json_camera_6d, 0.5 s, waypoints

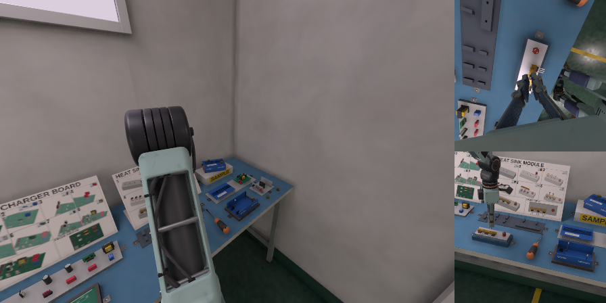R -206 353 709, 0 91 42, 96 12 -25, 8. Base. Camera 1569, 0 -91 -42
{"arm": {"position": [-0.206, 0.353, 0.709], "rotation": [0.274, -0.403, 0.873, 0.962, 0.118, -0.247], "gripper": 0.008}, "base": [0.000, 0.000, 0.000]}

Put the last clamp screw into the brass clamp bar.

{"arm": {"position": [-0.206, 0.362, 0.708], "rotation": [-0.039, -0.420, 0.907, 0.999, -0.016, 0.036], "gripper": 0.005}, "base": [0.000, 0.000, 0.000]}
